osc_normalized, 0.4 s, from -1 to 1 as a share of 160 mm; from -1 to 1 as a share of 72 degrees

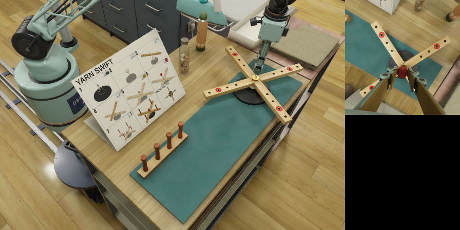R 937 331 193, -1 -1 -100, -6 100 -1, 39. Base. Camera 950 -652 995, -25 56 -79, 92 40 0

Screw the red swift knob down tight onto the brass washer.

[0.020, 0.033, -0.090, 0.000, 0.003, 0.010, 0.62, 0.000, 0.000, 0.000]
